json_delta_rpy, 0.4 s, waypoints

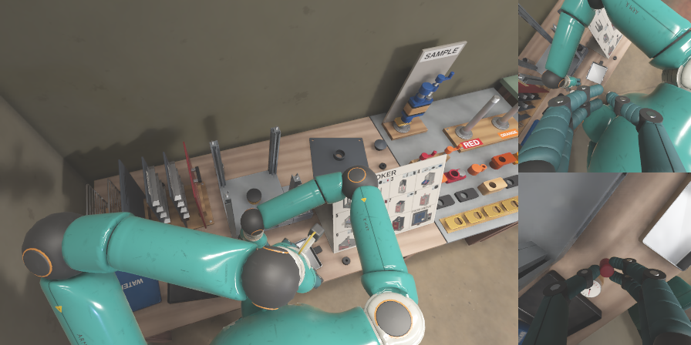R 369 -40 78, 1 1 -100, -70 -71 -1, 10, tips 0 -14 145, 12 14 146, -12 13 147. L 187 -90 508, 21 -37 -91, -87 -49 0, 4, tips 0 11 145, 12 -10 147, -12 -10 147. Base. Camera 66 34 1109, 49 -15 -86, -28 -96 1

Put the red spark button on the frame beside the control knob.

{"right": {"position": {"x": -27.6, "y": -32.4, "z": 84.7}, "rotation": {"roll": -0.3, "pitch": 0.2, "yaw": -4.8}, "grip": 0.00, "thumb": {"thumb_x": 0.0, "thumb_y": 12.4, "thumb_z": -5.4}, "index": {"index_x": 0.0, "index_y": -9.5, "index_z": -3.5}, "middle": {"middle_x": 0.0, "middle_y": -11.5, "middle_z": -4.5}}, "left": {"thumb": {"thumb_x": 0.0, "thumb_y": 0.3, "thumb_z": 0.1}, "index": {"index_x": 0.0, "index_y": -0.4, "index_z": -0.1}, "middle": {"middle_x": 0.0, "middle_y": -0.5, "middle_z": 0.0}}, "base": {"forward": 0.3, "left": 0.2, "turn_left": 0.0}}
